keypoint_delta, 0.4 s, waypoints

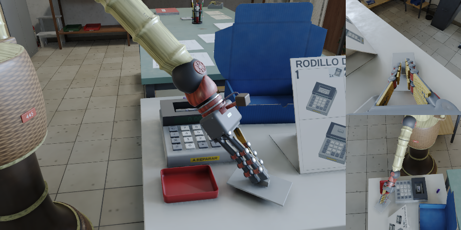R 192 434 514, 57 73 -37, -55 0 -84, 13. Camera 489, -1 48 88, 100 2 0

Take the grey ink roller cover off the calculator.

R499518501495499489509499510
